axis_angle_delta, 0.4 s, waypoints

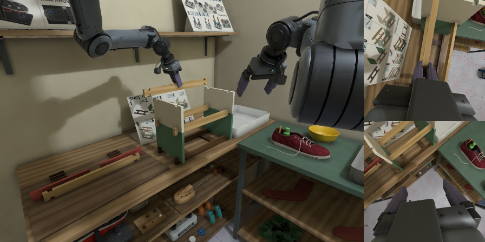R 329 -135 406, 49 28 -83, 50 -87 0, 94. L 598 235 361, 37 -22 -90, -52 -85 0, 14. Base. Camera -380 -121 565, 88 31 -37, 32 -95 -3

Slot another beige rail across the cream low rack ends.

right position: 0.0 0.1 -0.1; rotation: 0.69 0.52 0.51 0.1
left position: 5.0 -2.4 -1.5; rotation: -0.57 -0.25 0.78 0.1; gripper: 0.0
base: 0.0 0.0 0.0
